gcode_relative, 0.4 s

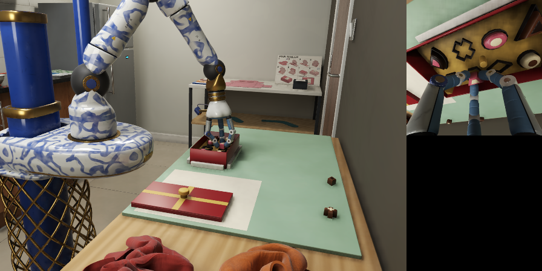R 427 204 70, 16 -7 -98, 76 65 7, 20, tips 0 -17 146, 15 9 147, -16 9 147. Base. Camera 673 -863 424, -27 92 -29, 96 29 2

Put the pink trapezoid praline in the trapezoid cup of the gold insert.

G91 G1 X-0.4 Y-0.1 Z-4.6 A0.0 B0.0 C2.3 S5.0
